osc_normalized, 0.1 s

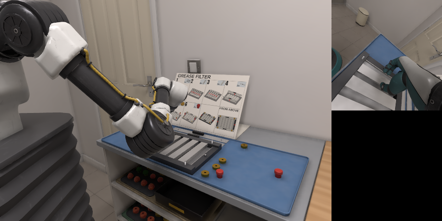R 434 -314 911, 3 2 -100, 51 86 3, 30, tips 15 24 124, 24 69 125, 6 70 126, -10 40 61, -22 39 55. Base. Camera -397 -511 1284, 94 17 -30, 16 -98 -7

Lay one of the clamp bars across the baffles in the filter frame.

[0.000, 0.000, 0.000, 0.000, 0.000, 0.000, 0.36, 0.000, 0.000, 0.000, 0.000, 0.000, 0.000, 0.000, 0.000, 0.000, 0.000, 0.000, 0.000, 0.006, 0.004, 0.005, 0.000, 0.000, 0.000]
